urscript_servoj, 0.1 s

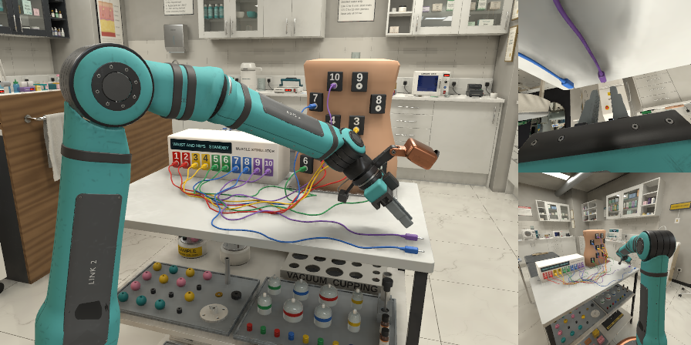R joints 62 6 107 -49 47 79, 297 -698 50, -28 -65 -71, 92 -39 0, 21. Camera -531 -265 411, 96 -10 -27, -10 -100 0
servoj([1.0768, 0.0961, 1.8656, -0.8473, 0.8243, 1.3767])
rq_move(207)

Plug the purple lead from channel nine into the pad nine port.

servoj([1.0868, 0.1219, 1.8884, -0.8919, 0.7884, 1.4352])
